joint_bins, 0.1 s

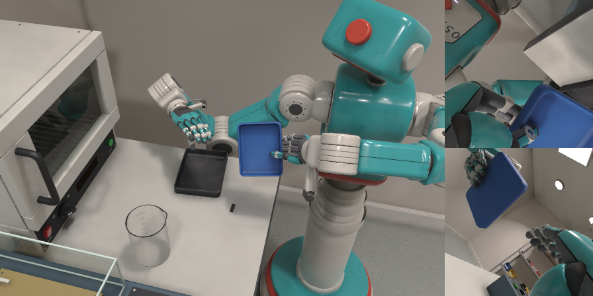R joints 13 45 71 106 117 -100 -35, 251 -324 114, 57 46 -68, 48 49 73, 63, tips 10 -18 75, 14 80 75, 3 81 76, -8 81 73, -19 78 61. L joints 118 -3 -84 67 -27 79 6, 272 -171 144, -20 -92 -33, 76 -36 54, 0, tips 10 -25 81, 14 -34 83, 3 -34 82, -9 -33 80, -18 -35 72. Torso joints 180. Camera 845 -122 671, -72 -19 -67, -25 97 -1

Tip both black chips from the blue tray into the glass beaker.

128 128 128 128 128 128 128 254 128 128 128 128 128 128 128 128 128 128 128 128 128 128 128 131 130 126 134 120 124 124 0 128 128 128 128 128 128 128 128 128 128 128 128 127 129 128 128
